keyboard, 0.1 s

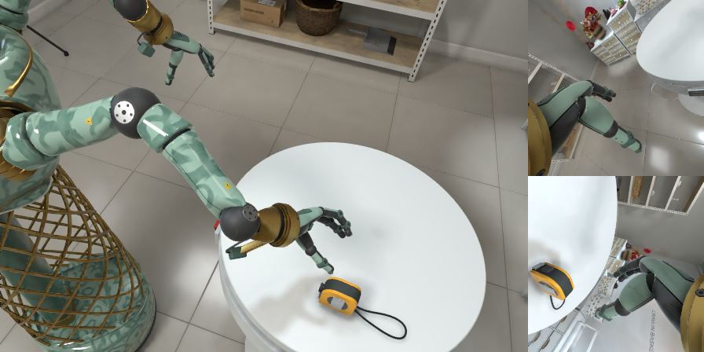R 155 572 342, 72 60 -35, 43 0 90, 63, tips 13 2 105, 18 77 106, 3 77 105. L -136 532 754, 0 100 0, -90 0 -44, 81, tips 13 10 103, 18 -89 104, 3 -89 105. Camera 847, 4 75 66, 100 -6 0

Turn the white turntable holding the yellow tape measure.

R> f9 L> f8
